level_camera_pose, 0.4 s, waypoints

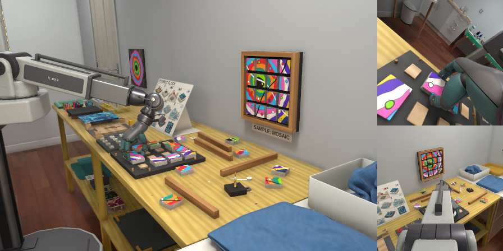R -232 446 1205, 0 100 0, -84 0 -54, 46, tips 15 15 122, 23 77 123, 6 76 123, -8 29 65, -17 31 57. Base. Camera 1289, -1 26 96, 100 4 0
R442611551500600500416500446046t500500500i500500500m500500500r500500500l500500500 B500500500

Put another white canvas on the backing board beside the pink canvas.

R442612551500600501416500446032t500502500i500499500m500499499r500499499l501500501
